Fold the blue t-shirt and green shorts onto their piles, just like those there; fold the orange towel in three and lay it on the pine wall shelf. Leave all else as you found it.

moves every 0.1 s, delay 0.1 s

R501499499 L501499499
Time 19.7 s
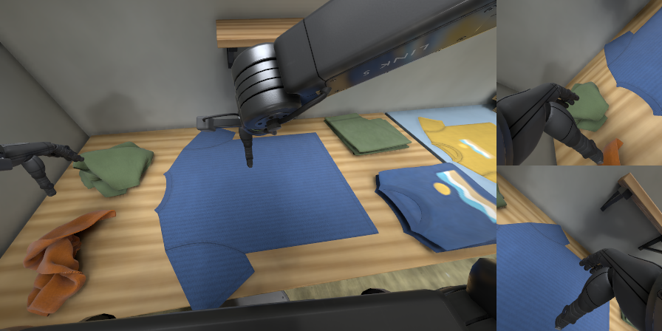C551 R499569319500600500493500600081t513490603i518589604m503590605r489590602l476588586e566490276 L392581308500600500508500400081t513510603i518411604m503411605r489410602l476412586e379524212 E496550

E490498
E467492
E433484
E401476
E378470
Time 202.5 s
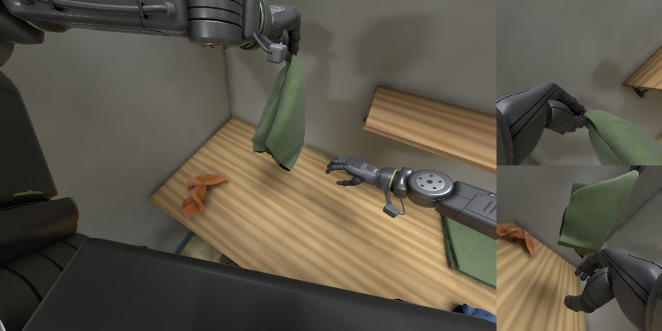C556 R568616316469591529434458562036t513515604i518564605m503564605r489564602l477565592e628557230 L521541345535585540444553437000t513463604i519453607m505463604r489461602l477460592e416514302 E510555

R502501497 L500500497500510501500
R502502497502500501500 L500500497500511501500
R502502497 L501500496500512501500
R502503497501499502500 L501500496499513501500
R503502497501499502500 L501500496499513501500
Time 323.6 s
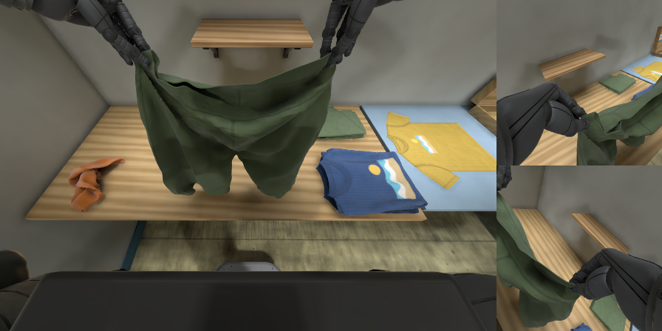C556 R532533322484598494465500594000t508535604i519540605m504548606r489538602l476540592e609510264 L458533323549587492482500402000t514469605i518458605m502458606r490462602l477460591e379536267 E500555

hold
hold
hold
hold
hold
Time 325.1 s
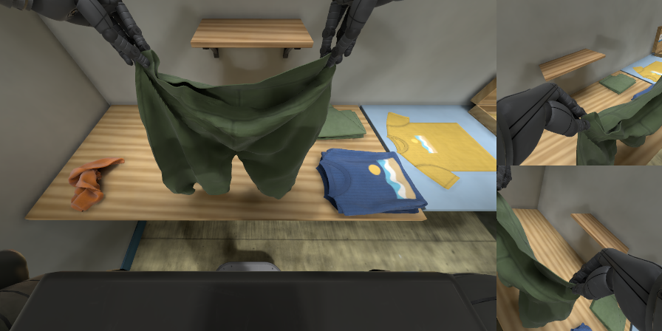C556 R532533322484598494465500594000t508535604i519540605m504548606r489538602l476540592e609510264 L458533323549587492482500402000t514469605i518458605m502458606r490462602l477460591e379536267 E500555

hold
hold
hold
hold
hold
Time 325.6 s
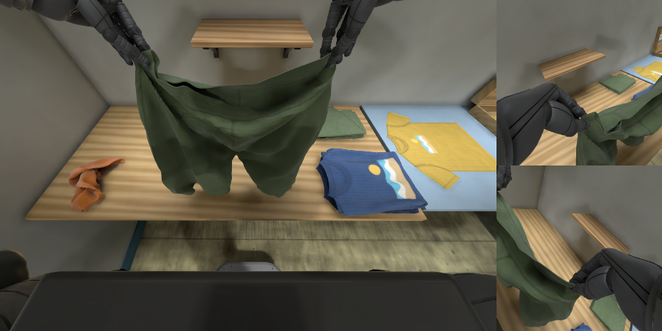C556 R532533322484598494465500594000t508535604i519540605m504548606r489538602l476540592e609510264 L458533323549587492482500402000t514469605i518458605m502458606r490462602l477460591e379536267 E500555

hold
hold
hold
hold
hold
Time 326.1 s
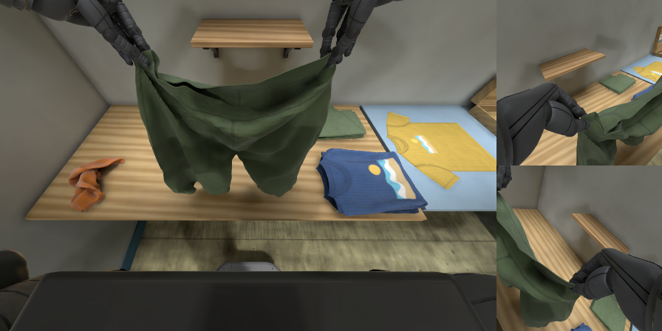C556 R532533322484598494465500594000t508535604i519540605m504548606r489538602l476540592e609510264 L458533323549587492482500402000t514469605i518458605m502458606r490462602l477460591e379536267 E500555

hold
hold
hold
hold
hold
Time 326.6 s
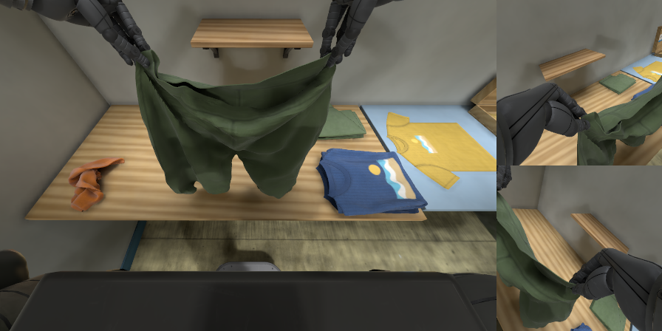C556 R532533322484598494465500594000t508535604i519540605m504548606r489538602l476540592e609510264 L458533323549587492482500402000t514469605i518458605m502458606r490462602l477460591e379536267 E500555

hold
hold
hold
hold
hold
hold
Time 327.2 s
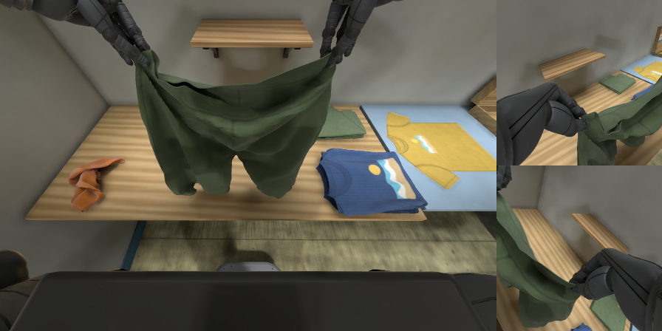C556 R532533322484598494465500594000t508535604i519540605m504548606r489538602l476540592e609510264 L458533323549587492482500402000t514469605i518458605m502458606r490462602l477460591e379536267 E500555

hold
hold
hold
hold
hold
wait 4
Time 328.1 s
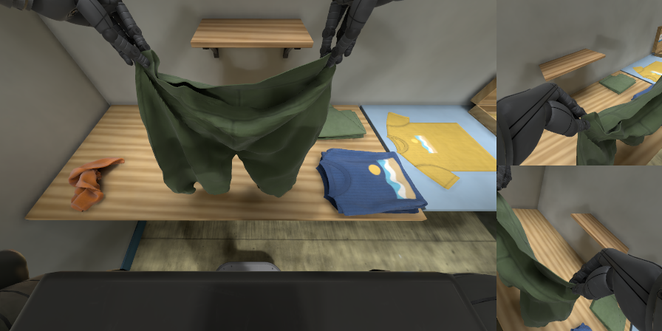C556 R532533322484598494465500594000t508535604i519540605m504548606r489538602l476540592e609510264 L458533323549587492482500402000t514469605i518458605m502458606r490462602l477460591e379536267 E500555

hold
R498499496500501500500 L497499497
R494499493499501500500 L494499496499500500500
R491498489499501499500 L490498495e496499491
R489498487499501499500 L488498494498501500500e496498490
R488498486499501499500 L486497494
R487498486498501500500 L486497494499502501500
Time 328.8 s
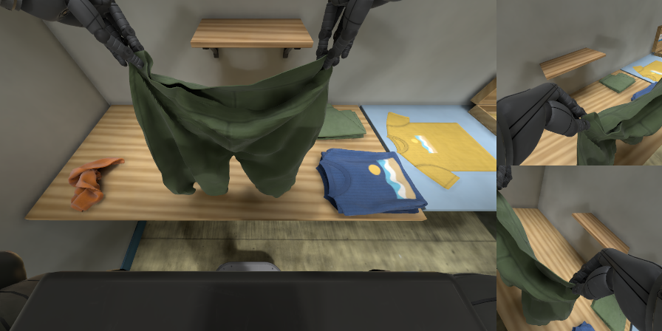C556 R529533320484599494467501594000t508535604i519540605m504548606r489538602l476540592e608508263 L455533322549587491482499402000t514469605i518458605m502458606r490462602l477460591e378536264 E500555

R486497486498502500500 L485497494499502501500
R486497485 L485498494498502501500
R485497484499502499500 L484498493e496500489
R485498483498502499500 L483497493498502501500e496498488
R484498483 L483497492e496500489
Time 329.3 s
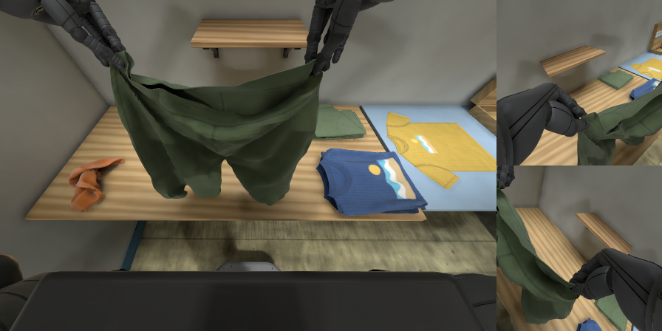C556 R523532314485598492469503595000t508535604i519540605m504548606r489538602l476540592e605504263 L449532320548587487480497402000t514469605i518458605m502458606r490462602l477460591e376537261 E500555

R485497483498502500500 L482497493498502501500e497502492
R485497484 L483497493498502501500e497500490
R486497484498502500500 L484497494e497496487
R486498484 L485497494498502500500e497494485
R487498484498501500500 L485497493e498493485
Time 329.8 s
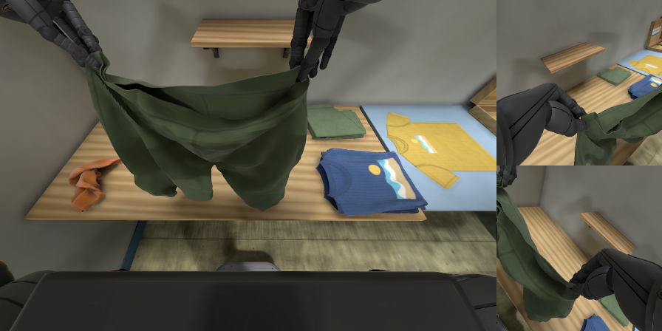C556 R517531308485598490472506596000t508535604i519540605m504548606r489538602l476540592e600500263 L441531317547587484477494403000t514469605i518458605m502458606r490462602l477460591e375537256 E500555

R488498485499501500500 L486497493498501501500e498493486
R489498487498501500500 L487497494499501501500e499493488
R490498488499501499500 L489498495499501501500e499494489
R492498490499501499500 L491498496499501500500e499495489
R495498492 L494498497e500495493
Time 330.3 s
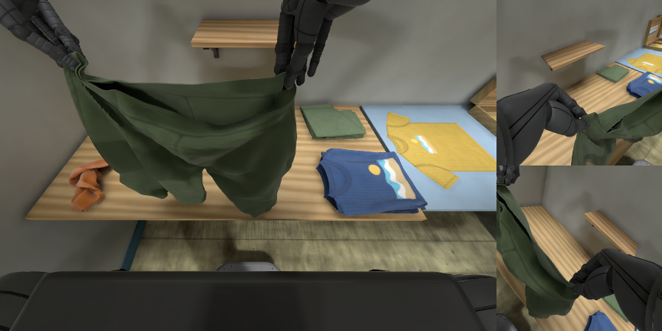C556 R511531303485598488473508596000t508535604i519540605m504548606r489538602l476540592e596496263 L435531315547586481475492403000t513469605i518458605m502458606r490462602l477460591e374534250 E500555

hold
hold
hold
L501499499
hold
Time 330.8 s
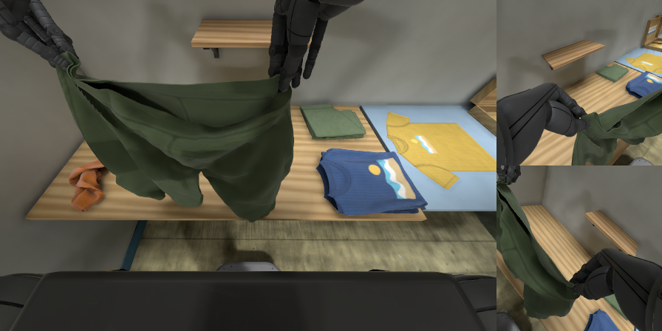C556 R509531301486598488474508596000t508535604i519540605m504548606r489538602l476540592e595495262 L434531315547586480475492404000t513469605i518458605m502458606r490462602l477460591e374533248 E500555

hold
hold
hold
R502506503 L502505502
R503512507 L503512507
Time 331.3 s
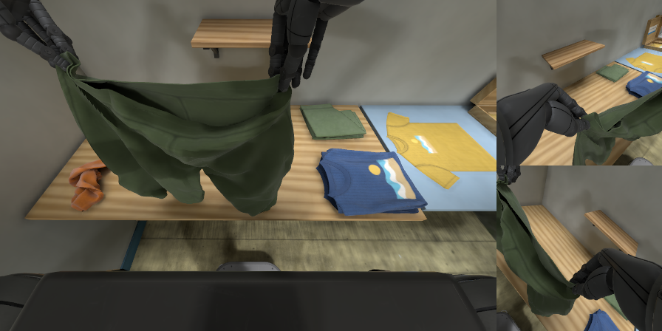C556 R510531301486598488474508596000t508535604i519540605m504548606r489538602l476540592e595495262 L433531315547586480475492404000t513469605i518458605m502458606r490462602l477460591e374534248 E500555

R503518511 L503518511
R504520513e501505507 L504520513
R504522515e501505508 L504522514
R504523515e501506509 L504523515
R505524516e501507511 L504524517
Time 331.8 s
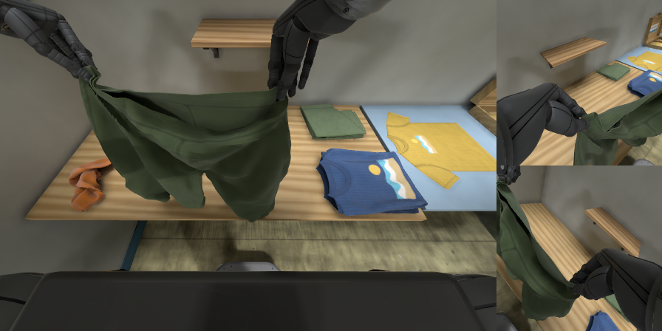C556 R510538306486598487474509596000t508535604i519540605m504548606r489538602l476540592e595496265 L434538319547586480475491404000t513469605i518458605m502458606r490462602l477460591e374535249 E500555

R505525518 L504525518501500501500
R506526520501501500500 L504526520
R506528522 L505526521502499501500
R505528522502501500500 L505527522
R506529523502501500500 L505528523502498500500
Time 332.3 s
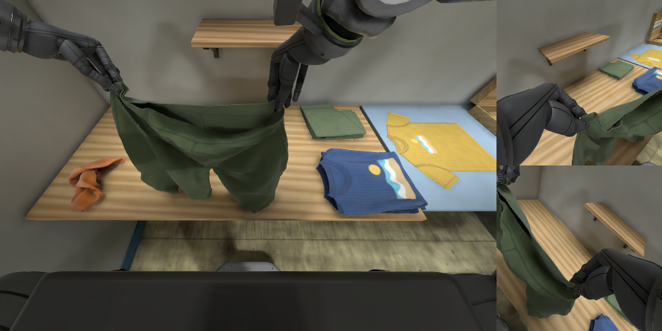C556 R512549314486598488475508596000t508535604i519540605m504548606r489538602l476540592e596500270 L436549327546586480475492404000t513469605i518458605m502458606r490462602l477460591e374535252 E500555

R506529523502501500500e497508514 L505529524502498500500
R506530524502501500500 L505529525
R506530525 L505530525502498501500e506496516
R506530526502501500500 L506530526e507496518
R506530527502501500500 L506530527502498501500e508495519
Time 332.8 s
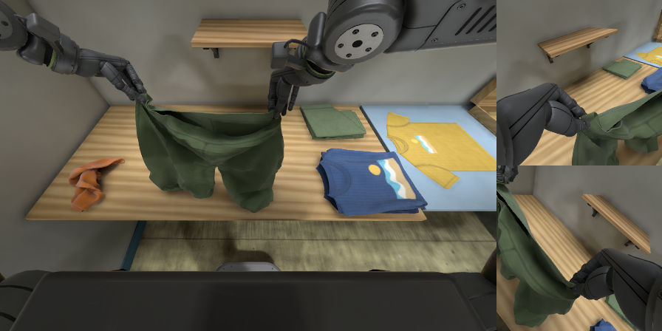C556 R513560323486598490476507597000t508535604i519540605m504548606r489538602l476540592e595504276 L437560337547587483476494403000t513469605i518458605m502458606r490462602l477460591e376535258 E500555

R506529527502501500500 L506529527502498500500e509497521
R507529528502501500500 L506529527502498500500
R507529528502501500500 L505528527502498500500
R507528528502501500500 L505527527
R506527527502501500500 L506527527502498501500
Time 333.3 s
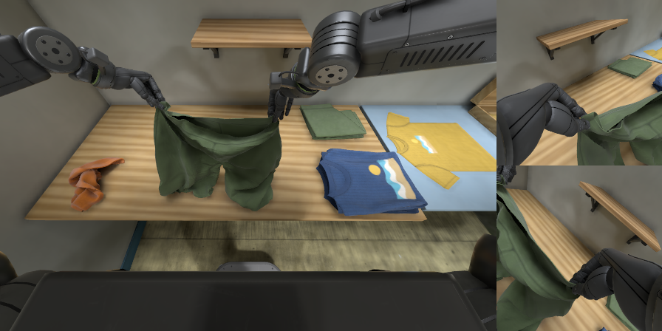C556 R516574336486599492477505597000t508535604i519540605m504548606r489538602l476540592e593509283 L440574350547587486479496402000t514469605i518458605m502458606r490462602l477460591e380534266 E500555

R506526527e498524519 L506526527
R506525526502501500500e498525518 L506525526502499501500
R506524526502501500500 L505523525502499500500
R506522525502501500500 L505522525502498500500
R506521524502501500500 L505521524502498500500e515506522
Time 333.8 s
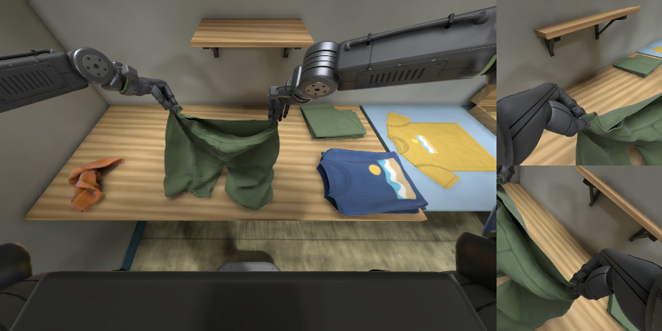C556 R518585348486599494478503597000t508535604i519540605m504548606r489538602l476540592e592518291 L442585362546588488480497402000t514469605i518458605m502458606r490462602l477460591e385536276 E500555

R505520523502501500500 L505520523
R505518522 L505518521502499501500
R505517521502500500500e495518512 L504517520
R505515519e497521511 L504515519502499501500
R505513517e498521510 L504513517
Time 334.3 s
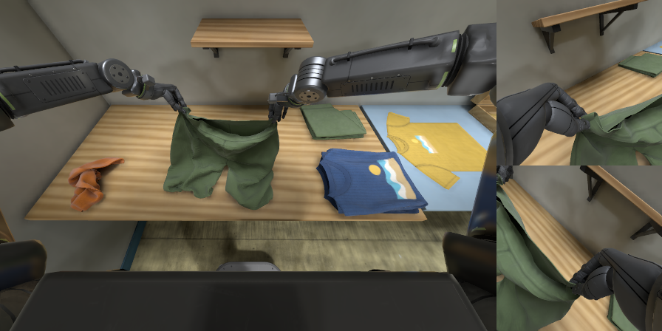C556 R520594358486599496479501598000t508535604i519540605m504548606r489538602l476540592e589524296 L444594372546588490482499402000t514469605i518458605m502458606r490462602l477460591e391540285 E500555

R504509511501501500500 L503508511501499500500
hold
hold
hold
hold
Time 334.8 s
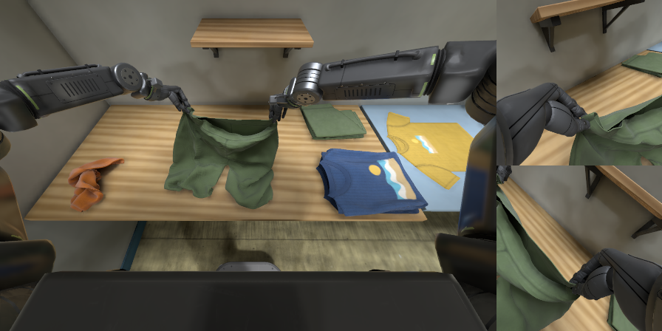C556 R521598363486599497479500598000t508535604i519540605m504548606r489538602l476540592e589530298 L444598377546588492483500402000t514469605i518458605m502458606r490462602l477460591e394542289 E500555

hold
hold
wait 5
L501499498
R501499497 L501499497 B501501500
R501499496 L501499495 B502501499
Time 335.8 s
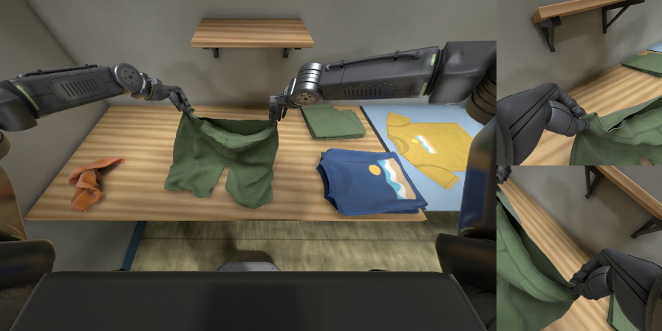C556 R521598363486599497479500598000t508535604i519540605m504548606r489538602l476540592e589530298 L444598377546588492483500402000t514469605i518458605m502458606r490462602l477460591e394542289 E500555

R501499495 L500499494 B504502498
R501500494 L500499493500499500500 B505502498
R501500493500499500500 L501499492 B505503498
R501499492 L501499490 B506503498
R502498490 L501498488 B507504497
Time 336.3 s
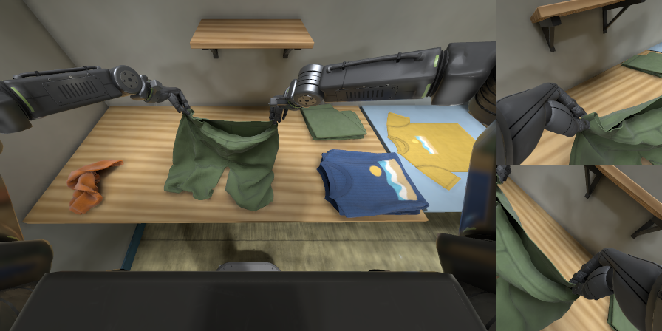C556 R521598361486599497479500598000t508535604i519540605m504548606r489538602l476540592e590529297 L445598374547588492484500401000t514469605i518458605m502458606r490462602l477460591e393542287 E500555

R502499489500499500500 L501498487500499501500 B508505497
R502500488 L502499487 B509505497
R502499488 L502499485500499500500 B510505497
R503499487500499500500 L502499484500499500500 B511505496
R503499486 L503499482 B511506495
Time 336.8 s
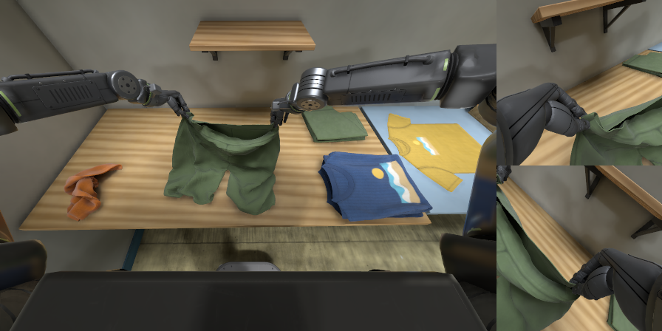C556 R522598357486599497478500598000t508535604i519540605m504548606r489538602l476540592e593529295 L445598369546588493485500401000t514469605i518458605m502458606r490462602l477460591e390540284 E500555

R503499484500498500500 L502499481500499500500e495491491 B512507495
R503499484 L503499480500499500500 B513507495
R503499483 L502499479500499500500 B513507495
R504500483500499500500e506497494 L503499479500499500500 B513507495
R505500482500498500500 L503499478500499500500 B514508495
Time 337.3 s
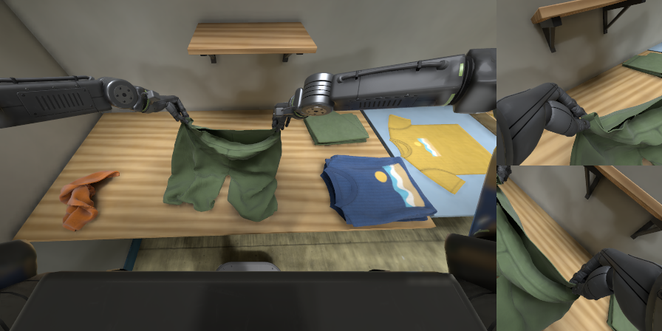C556 R523598351486599497476500597000t508535604i519540605m504548606r489538602l476540592e596529293 L446598362547588494486500401000t514469605i518458605m502458606r490462602l477460591e388536279 E500555

R504499481 L504498477500499500500 B515508495
R504499481 L504499477500498500500 B515508494
R504500481499498499500 L504499477 B515508494
R504499481 L504499477e497489490 B515508494
R505499480500498500500 L504499476499499500500e497490490 B516508495
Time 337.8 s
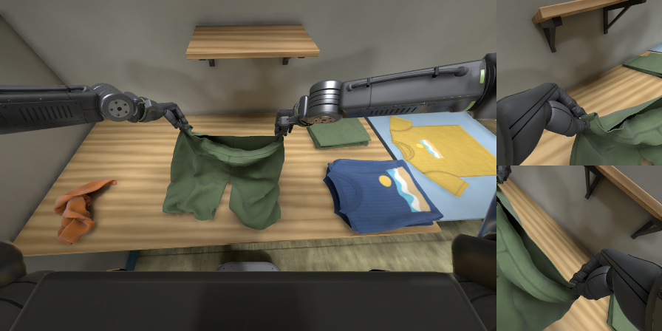C556 R524598344487599497474500596000t508535604i519540605m504548606r489538602l476540592e600528289 L447598353547588495489501401000t514469605i518458605m502458606r490462602l477460591e385532273 E500555

R504499480 L504499476e495495489 B516508494
R505500481500498500500 L504499476499498501500e493500488 B516509494
R504500481 L504499476 B515509494
R504499481 L504499476500498500500 B515508494
R504499481500499500500 L504499476 B515507494
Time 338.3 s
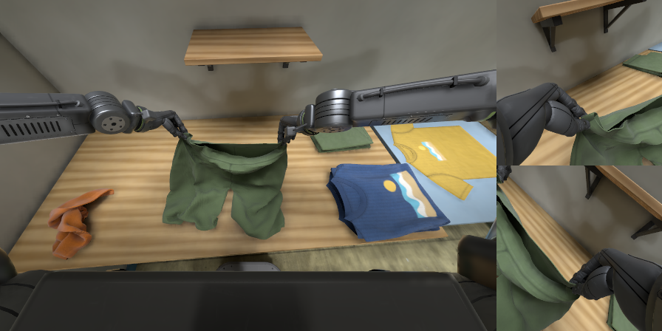C556 R526598336487599496472500596000t508535604i519540605m504548606r489538602l476540592e604529286 L448598344547588496491500400000t514469605i518458605m502458606r490462602l477460591e382531268 E500555

R505499481500498500500 L506499477500499500500 B515508495
R506500482 L506499479 B514508495
R505499483500498500500 L505499479500499500500 B514507495
R504499483 L503499479 B513507495
R505499483 L504499480500499500500 B513507495
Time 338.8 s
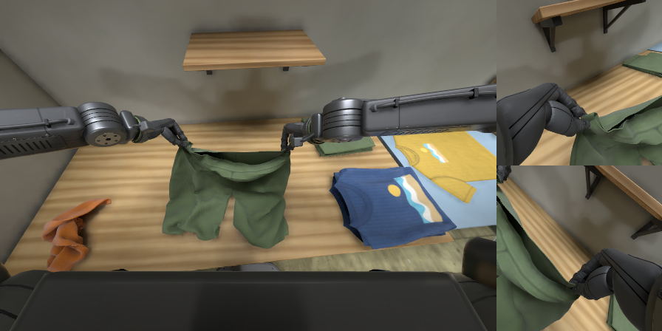C556 R527598330487599496470499595000t508535604i519540605m504548606r489538602l476540592e608530283 L450598336547588497493500400000t514469605i518458605m502458606r490462602l477460591e378534263 E500555

R504499484500499500500e505499493 L504499481500499500500 B512507495
R504499485 L504499482 B511506496
R504500486499498500500 L504499483500499500500 B511506496
R504500487 L504499484 B510505496
R504500488 L504499485500499500500 B509505496
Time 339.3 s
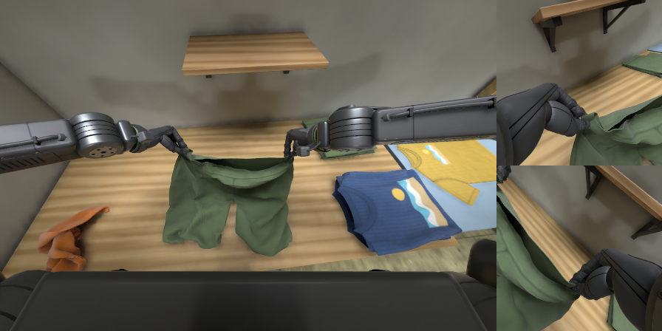C556 R529598323487599496468500595000t508535604i519540605m504548606r489538602l476540592e611530279 L452598328547588498494500400000t514469605i518458605m502458606r490462602l477460591e375539257 E500555

R503499489500499500500 L503500487 B508504497
R503499489 L503499487500499500500 B508504497
R503499491 L502499489 B507504498
R503500493 L502499491500499501500 B505503498
R502499494500499500500 L502499492 B504502498
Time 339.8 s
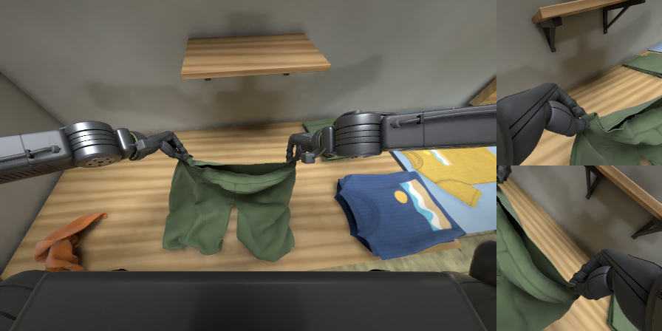C556 R530598320487599496467500594000t508535604i519540605m504548606r489538602l476540592e613531277 L453598323547588498496500400000t514469605i518458605m502458606r490462602l477460591e374542254 E500555

R502499494 L502499493 B504502498
R502499495 L502499494500500500500
R501500497 B501501500
hold
hold
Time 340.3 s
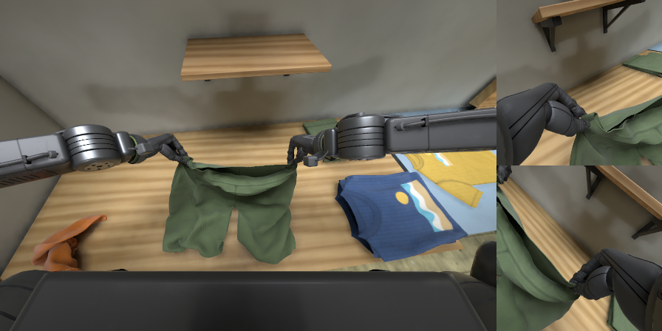C556 R531598318487599495466500594000t508535604i519540605m504548606r489538602l476540592e614532276 L453598321547588498496500400000t514469605i518458605m502458606r490462602l477460591e373543253 E500555

hold
hold
hold
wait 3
R501503505e498506504 L501503505
R501508512499500499500e498511508 L501508511500499501500e504498515
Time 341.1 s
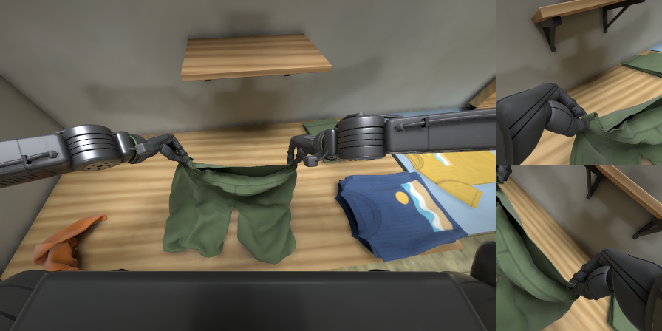C556 R531598318487599495466500594000t508535604i519540605m504548606r489538602l476540592e614532276 L453598321547588498496500400000t514469605i518458605m502458606r490462602l477460591e373543254 E500555

R502512518 L502512518499499501500e506499521
R502515521499501499500 L502515521499498501500e507502523
R502516522499501499500 L502516523e508503524
R502517523499501499500 L501517523499498500500e509505524
R502518524499501499500 L501518524499498500500e510507525
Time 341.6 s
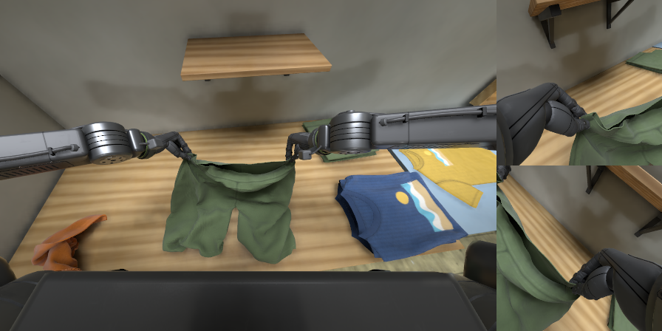C556 R531602324488599494467502594000t508535604i519540605m504548606r489538602l476540592e612535280 L454602327546589498497499400000t513469605i518458605m502459605r490462602l477460591e375542261 E500555

R502519525499501499500 L501519525499498501500e510509525
R502520527499501498500 L502521527499498501500e510512525
R502522528498501498500 L502522528499498501500e512512526
R503524529e487515517 L502523529499497501500
R503524530498501499500e488521516 L502524529499497501500
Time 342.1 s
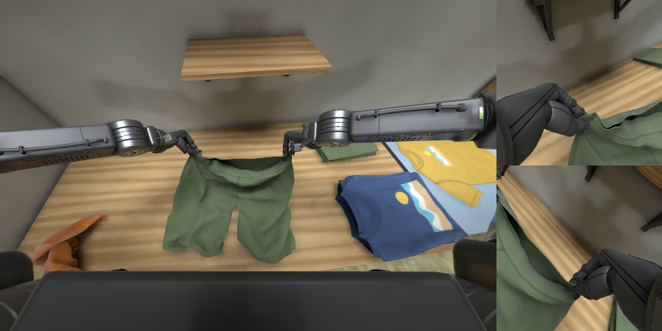C556 R532612336490599491468505595000t508535604i519540605m504548606r489538602l476540592e607538287 L454612340545589497500497400000t513468605i518458605m502459605r490462602l477460591e380547272 E500555

R503525530499501498500e486522517 L502525529499497501500
R502525530499502498500e483516518 L502525530499498501500
R502527530499502498500e480514519 L501527530499498501500
R502528530e478514519 L501527530499498501500
R502528529499501499500 L501528529499497501500
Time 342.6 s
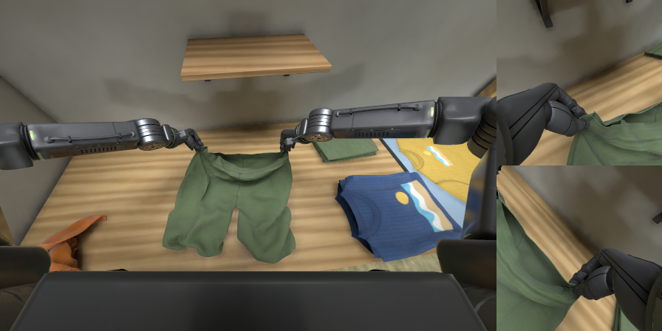C556 R533623349492599489470509595000t508535604i519540605m504548606r489538602l476540592e600545294 L455623352545589496503494400000t513468605i518458605m502459605r490462602l477460591e387550283 E500555

R502528529499501499500 L502528528
R502528528499501499500 L502528528500497501500
R502528527499502499500 L501528527500498501500
R501528526499502499500 L501527527500498501500
R501527525 L501527525499498501500e526519518
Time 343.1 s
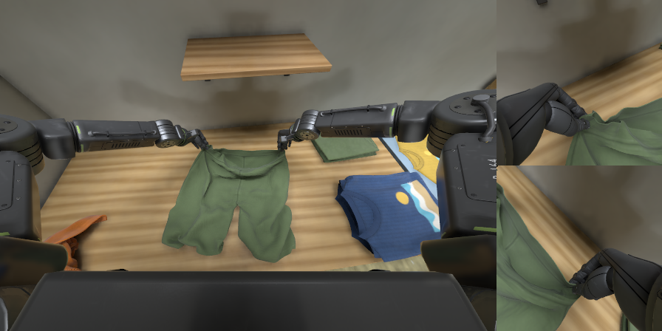C556 R533635361494599486471512595000t508535604i519540605m504548606r489538602l476540592e591551301 L456635365544590496506493400000t514469605i518458606m502459605r490462602l477460591e397555293 E500555

R501526524499501499500 L501527524499498501500e526522516
R501526523 L501526523499498501500e525526513
R501525521500502499500 L501524522500498502500e527525514
R501524520500502499500 L502523520500498502500
R502522519500503499500 L502521519499498503500
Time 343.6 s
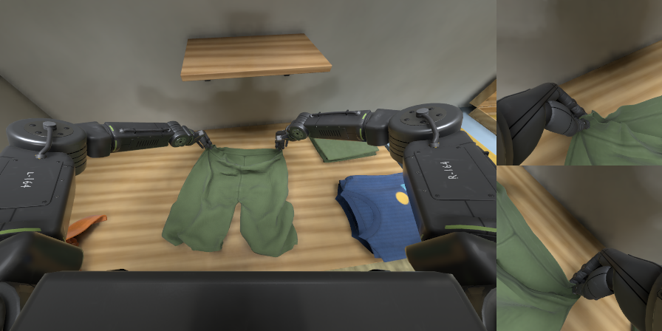C556 R534647372494599484473514595000t508535604i519540605m504548606r489538602l476540592e582561305 L456647375543590495509491401000t514468605i518458605m502459605r490462602l477460591e407564299 E500555

R502520517501503499500 L502520517499497503500
R502519515501504500500 L501519516499497504500
R501517513501503500500 L501517513
R500511509 L501512508
R500505504 L501506503500499501500
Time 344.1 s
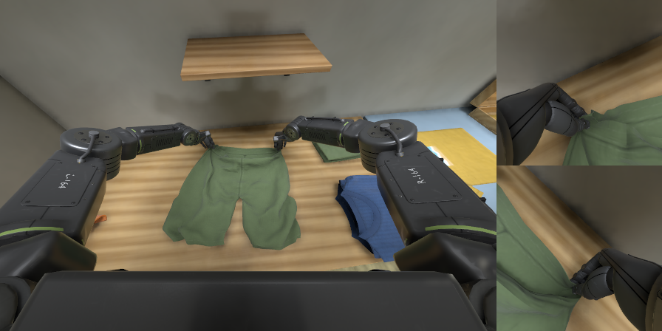C556 R534656379494599484478514596000t508535604i519540605m504548606r489538602l476540592e572571306 L456656383539592495512489401000t514468605i518458606m502459605r490462602l477460591e418573302 E500555

R500501500 L500501500
hold
hold
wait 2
R500499499t507523489i497488494m499492496r500502501l499502500
R500498500t505505497i499504500m499504499r499511502l497512502
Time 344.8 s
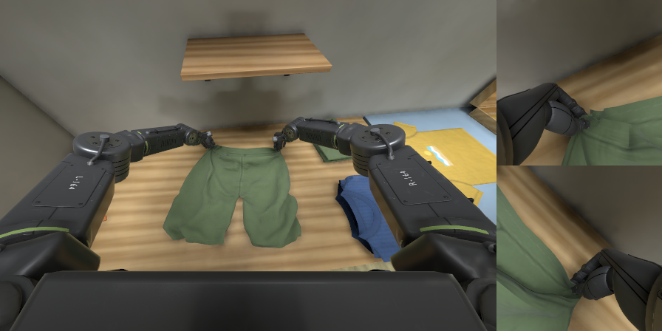C556 R534657381494599484478514597000t508535604i519540605m504548606r489538602l476540592e570573306 L456657384539592495513489401000t514468605i518458606m502459605r490462602l477460591e420576303 E500555

R499498501t504483501i500521502m499513500r499524501l499526501
R499498502t505475501i500524501m500517500r500529500l501526500
R499499502t503472500i498521499m500516500r500519499
R499499501t501485499i499513498m500510499r501509499l502508498
R500498501t500495499i499506499l501504499
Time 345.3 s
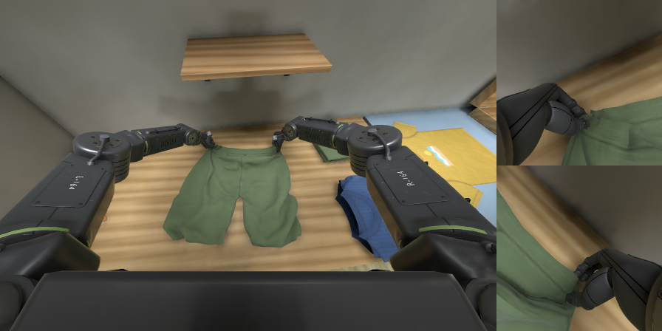C556 R534657382494599484478514597036t513515605i518563606m503564606r489567603l476567593e569574306 L456657384539592495513489401000t514468605i518458606m502459605r490462602l477460591e420575303 E500555

R499498501m500502500r501501499
R499498501
R499498501
R499498501
R500497502
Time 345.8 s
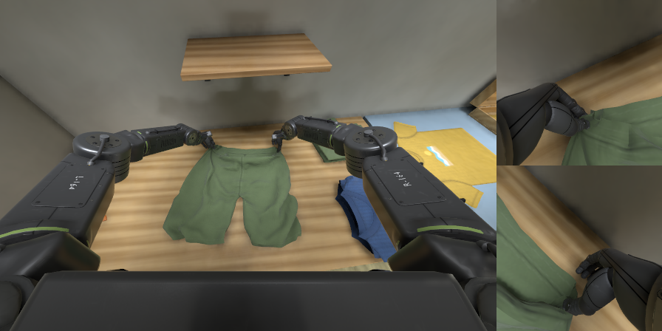C556 R533657384494599484478514597046t513510604i517569605m503569605r490569602l477571592e567575306 L456657384539592495513489401000t514468605i518458606m502459605r490462602l477460591e420575303 E500555

R501493502502497500500
R501488501505493500500
R502483500507489501500
R503481500508487501500
R504481500508485501500
